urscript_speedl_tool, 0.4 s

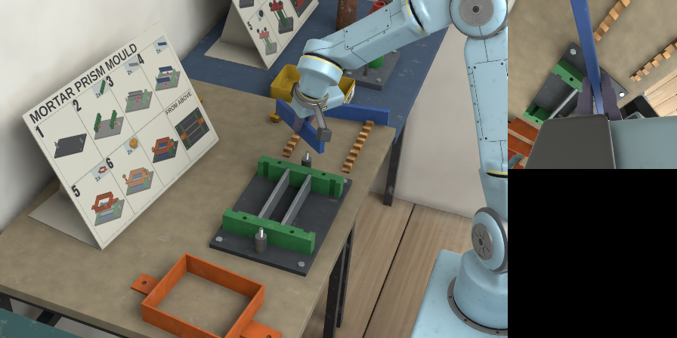R 113 969 1358, -16 95 27, 86 0 51, 12. Camera 1893, 1 63 78, 100 -2 0

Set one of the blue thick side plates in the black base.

speedl(in_tool([-0.069, -0.192, 0.007, -0.37, 0.01, 1.08]), a=5)
rq_move(255)
